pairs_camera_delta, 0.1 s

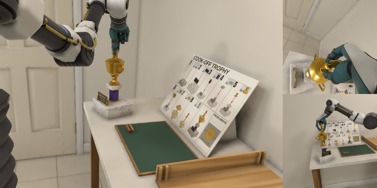R -109 -182 1141, -6 94 34, 0 -34 94, 20, tips 14 30 124, 24 65 125, 7 65 126, -10 43 56, -22 42 51. Base. Camera 498, 6 -94 -34

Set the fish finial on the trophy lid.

position x=+1 y=+0 z=-1 rotation rx=-0.2 ry=+0.0 rz=+0.0 grip=-15 thumb thumb_x=+1 thumb_y=+14 thumb_z=-4 index index_x=-1 index_y=-7 index_z=-2 middle middle_x=+0 middle_y=-7 middle_z=-3 ring ring_x=+0 ring_y=+0 ring_z=+0 little little_x=+0 little_y=+0 little_z=+0 | base forward=+0 left=+0 turn_left=+0.0
